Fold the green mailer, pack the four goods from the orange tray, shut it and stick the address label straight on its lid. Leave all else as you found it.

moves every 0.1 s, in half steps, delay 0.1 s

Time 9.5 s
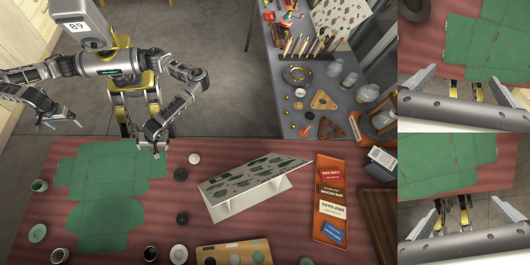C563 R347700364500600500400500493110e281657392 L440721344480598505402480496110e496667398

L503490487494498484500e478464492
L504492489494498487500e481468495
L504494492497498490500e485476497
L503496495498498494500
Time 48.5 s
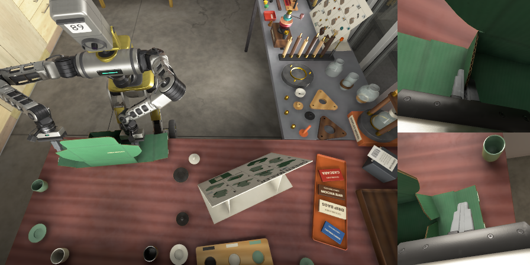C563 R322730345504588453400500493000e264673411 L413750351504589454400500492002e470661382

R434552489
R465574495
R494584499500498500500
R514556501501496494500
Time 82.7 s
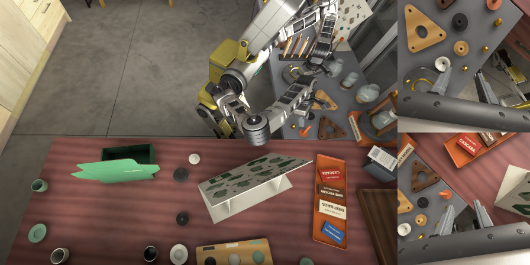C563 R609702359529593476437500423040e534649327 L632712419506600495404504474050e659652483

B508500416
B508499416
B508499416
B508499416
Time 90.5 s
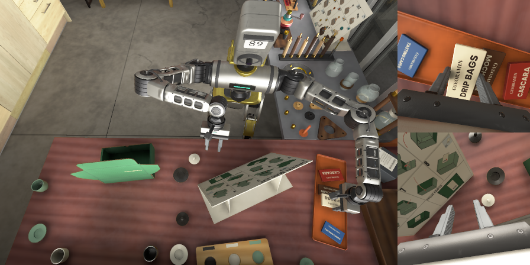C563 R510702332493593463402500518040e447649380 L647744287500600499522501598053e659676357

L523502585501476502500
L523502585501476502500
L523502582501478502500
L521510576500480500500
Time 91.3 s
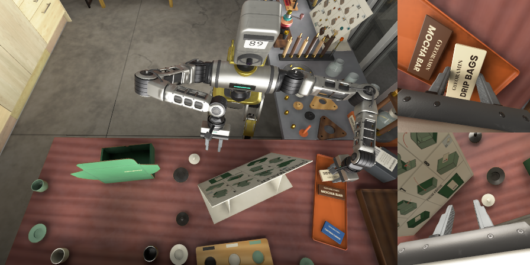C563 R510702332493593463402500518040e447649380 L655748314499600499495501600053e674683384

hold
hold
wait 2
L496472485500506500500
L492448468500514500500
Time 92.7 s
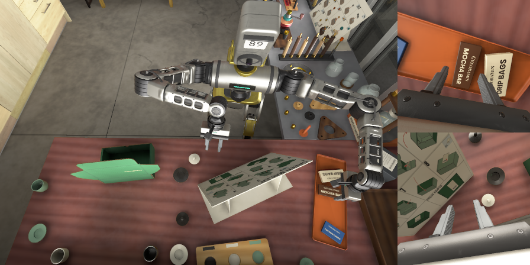C563 R510702332493593463402500518040e447649380 L649741294500600500526500597062e664676364

hold
hold
L503498500
hold
hold
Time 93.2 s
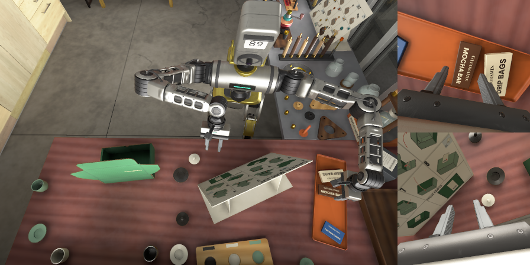C563 R510702332493593463402500518040e447649380 L649741294500600500525500597062e664676364

hold
L500520503
L498540504500502500497
L498548504
L498542501500500500497
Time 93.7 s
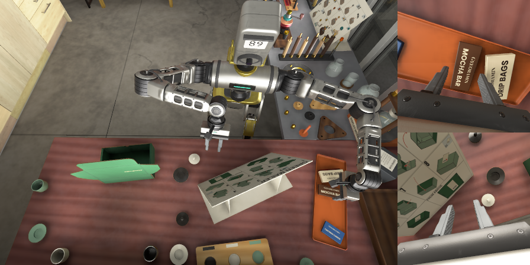C563 R510702332493593463402500518040e447649380 L649745295500600500526500597059e664677364

L500526500
hold
hold
L500500500500500500497
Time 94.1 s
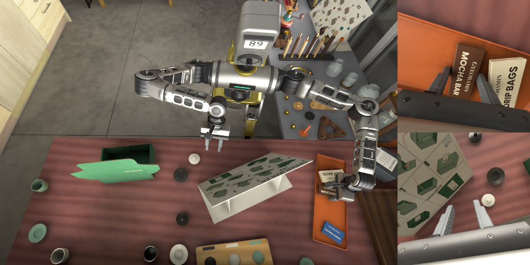C563 R510702332493593463402500518040e447649380 L649751295500600500526500597056e664678363

L500500500500500500496
L500500500500500500497
hold
L500500500500500500497
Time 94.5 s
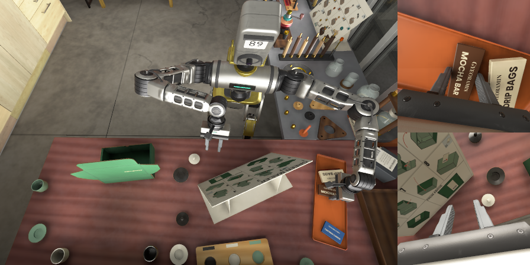C563 R510702332493593463402500518040e447649380 L649751295500600500526500597050e664678363

hold
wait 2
L500472500
L501448504500498500500
L506450523500490500500
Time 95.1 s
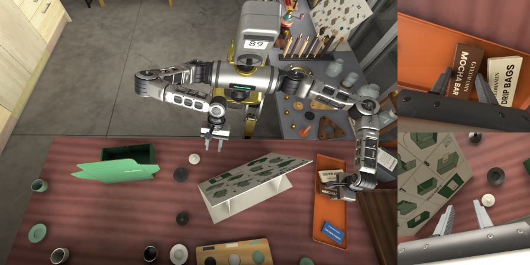C563 R510702332493593463402500518040e447649380 L649747295500600500526500597049e664678364

L514466545500480500500
L518484560500472500500
L519496567500470500500
L518510563500472500500
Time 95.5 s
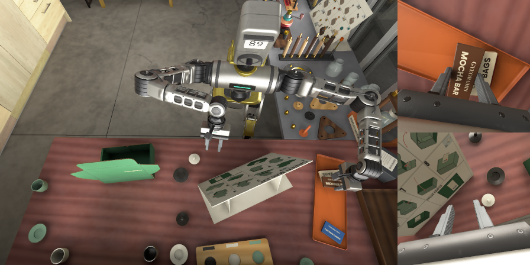C563 R510702332493593463402500518040e447649380 L653741307500600500507500600049e671680377

L516520554500476500500
L509520534501486502500
L502512512501496502512
L498506501
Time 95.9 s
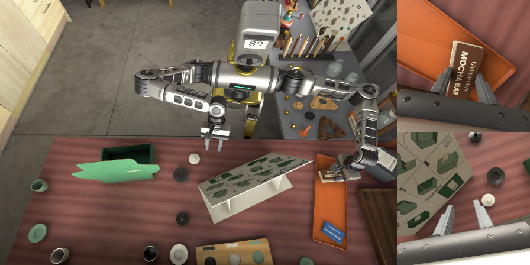C563 R510702332493593463402500518040e447649380 L655745315499600499495501600060e674683384

hold
hold
hold
hold
L496476480499506496500
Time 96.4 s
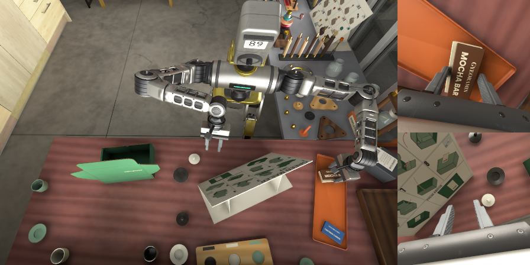C563 R510702332493593463402500518040e447649380 L655745315499600500496500600061e674683384

L489454458497512490500
L481466436496520485500e473466439
L478490420494526484500e463464424
L479500411493528482500e455468420
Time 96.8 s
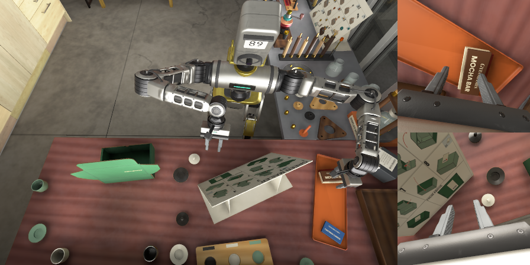C563 R510702332493593463402500518040e447649380 L651739302509600496510503599061e669677372

L477502412492528481503
L476502414492528481500
L475502412495528481500
L476502411495528481500
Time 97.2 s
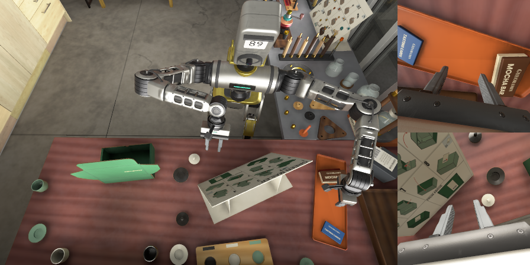C563 R510702332493593463402500518040e447649380 L646739283521597489531504595064e657673356

L476502411492530481500
L477502412492530481500e433502444
L477502412493528482500e427508446
L476502411493528482500e422514452
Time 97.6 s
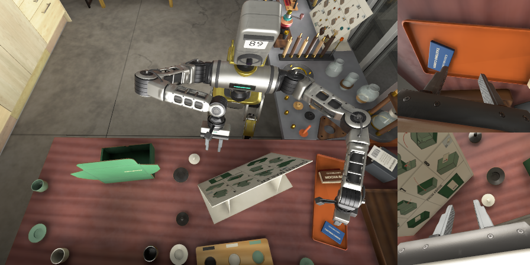C563 R510702332493593463402500518040e447649380 L641739263531593479551502586064e642674343

L478502420493526482500
L488500450495516488500
L496500483
hold
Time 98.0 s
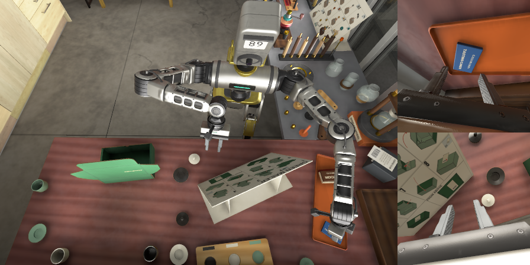C563 R510702332493593463402500518040e447649380 L638740252536589472562500579064e631677337

hold
L501522502498500501500
L501540502498500501497
L501550502
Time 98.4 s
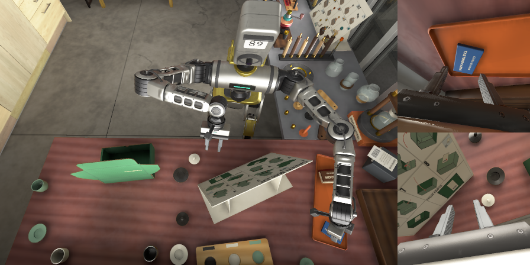C563 R510702332493593463402500518040e447649380 L638744252535589472562501579061e631679337

L499542498
L500526500
L500510500
hold
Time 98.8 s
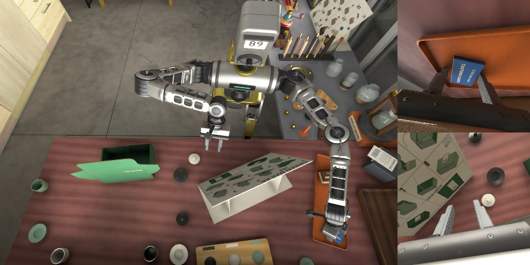C563 R510702332493593463402500518040e447649380 L638750252535589471562501579061e630683336

L500500500500500500497
L500498500500500500496
L500498500500500500497
hold
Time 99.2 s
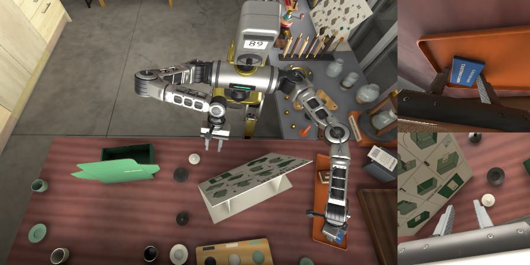C563 R510702332493593463402500518040e447649380 L638750252535589471562501579055e630683337

L501500502500500500497
hold
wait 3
L499500498
hold
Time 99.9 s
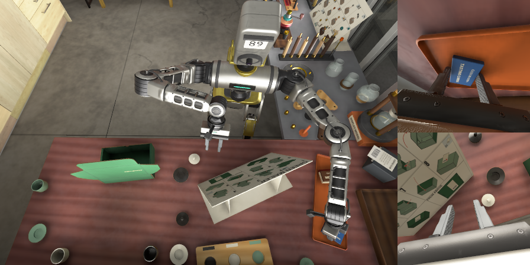C563 R510702332493593463402500518040e447649380 L638750252535589471562501579053e631683337

hold
hold
L505468519500494500500
L511440542500486500500
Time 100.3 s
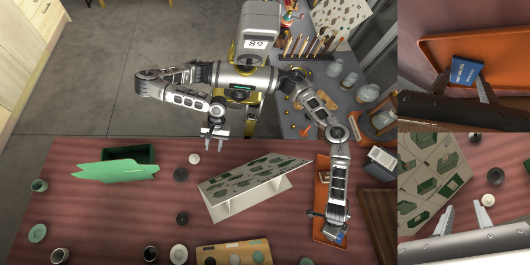C563 R510702332493593463402500518040e447649380 L638748253536589472561501580053e633681337

L520442569500476500500e563444539
L525466591500468500500e567456544
L528480601501464502500e570476551
L530482602501464502500e570498554
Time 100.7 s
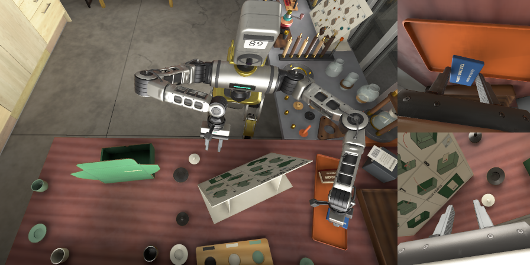C563 R510702332493593463402500518040e447649380 L643738271541589480542501591053e647671347

L530488602502464499500e563504555
L531496604502464499500e556502555
L529500605501464502500e553504558
L529502605501464502500
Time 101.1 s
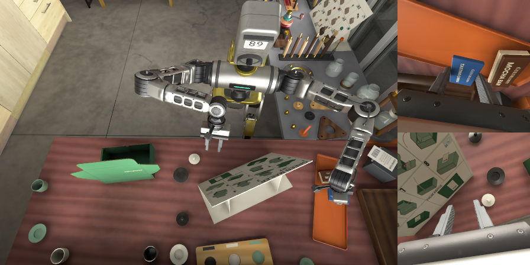C563 R510702332494593463402500518040e447649380 L649737294544589491517501598053e660672360

L528508601503464500500
L527514589502468499500
L516518554502480499500
L505520519
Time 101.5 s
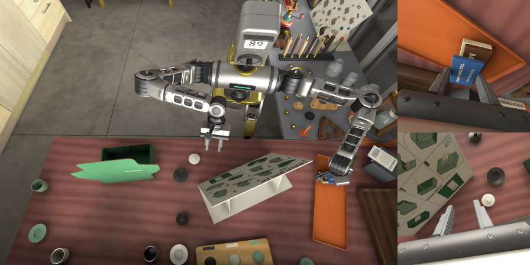C563 R510702332493593463402500518040e447649380 L655739311545589501496501600053e668676370

L500516503
L500508500500500500540
L500504500500500500540
L500504500501500502538
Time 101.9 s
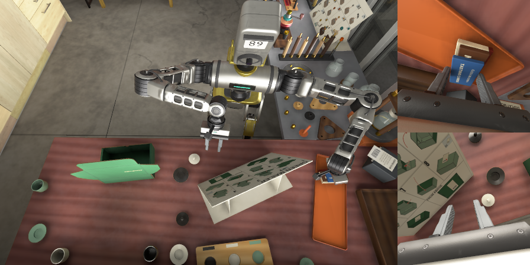C563 R510702332493593463402500518040e447649380 L655741312545589502495501600086e668677370

hold
hold
hold
L503506503499500511497
L504514507499500524500
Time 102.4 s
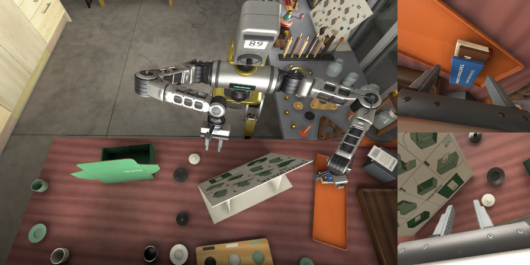C563 R510702332493593463402500518040e447649380 L655742312544590502495500600094e669677371

L504518507498500530497
L501522504498500530500
L500526503497500528497
L501528502497500525500
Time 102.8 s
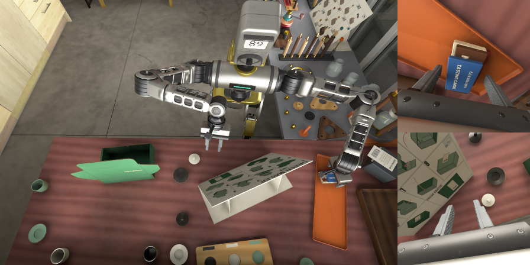C563 R510702332493593463402500518040e447649380 L655746313524597501495500600085e672680378

L500524500498500517497
L500520500
L500510500501500502497
L500502500
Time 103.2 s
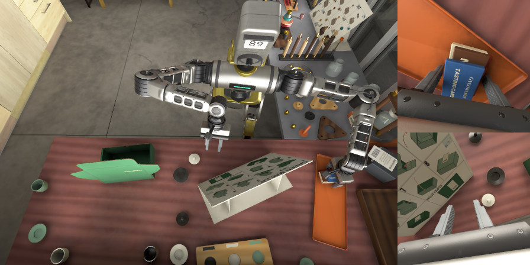C563 R510702332493593463402500518040e447649380 L655751313514599500495501600082e673681379

hold
L500500500499500498497
hold
L500500500500500500497
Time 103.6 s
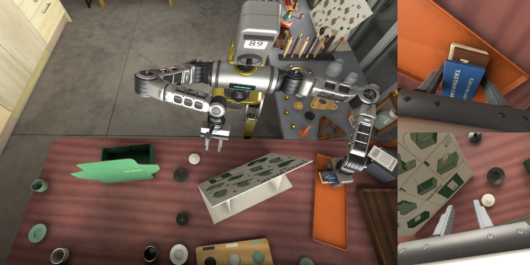C563 R510702332493593463402500518040e447649380 L655751313514599500495501600076e672681379

hold
L500500500500500500497
hold
L500500500500500500497
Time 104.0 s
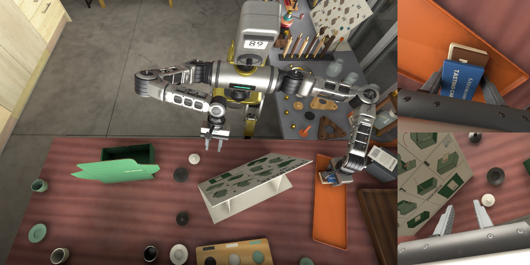C563 R510702332493593463402500518040e447649380 L655751313514599500495500600070e672681379

hold
L500500500500500500497
hold
L500500500500500500497
